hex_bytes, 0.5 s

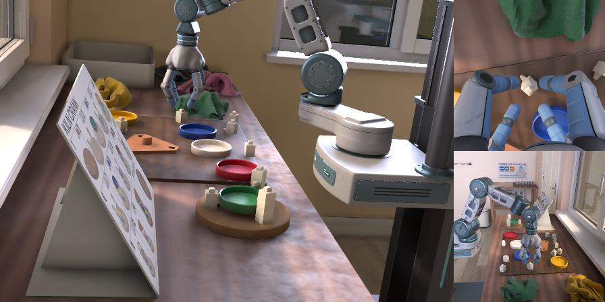R -87 433 1784, 0 100 0, 67 0 -75, 51, tips 0 -35 157, 35 0 158, 0 35 158, -35 0 157. Camera 509, 3 31 95, 100 -9 0

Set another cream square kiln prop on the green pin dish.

7FD800931800800800C288008677FF79C80080880079F80785C800800
